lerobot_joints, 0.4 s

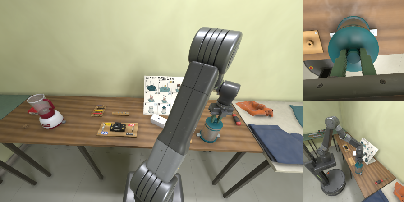R joints 36 41 83 0 56 144, 436 -359 157, 0 0 -100, -1 -100 0, 23. Torso joints 487. Base. Camera -84 2 738, 76 3 -64, 4 -100 0
{"j1.pos": 36.5, "j2.pos": 40.9, "j3.pos": 83.1, "j4.pos": 0.2, "j5.pos": 55.9, "j6.pos": 143.7, "grip.pos": 21, "t1.pos": 487.0, "forward.pos": 0.0, "left.pos": 0.0, "turn_left.pos": 0.0}

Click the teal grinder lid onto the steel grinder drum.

{"j1.pos": 36.5, "j2.pos": 42.3, "j3.pos": 83.6, "j4.pos": 0.2, "j5.pos": 54.1, "j6.pos": 143.7, "grip.pos": 14, "t1.pos": 486.5, "forward.pos": 0.0, "left.pos": 0.0, "turn_left.pos": 0.0}
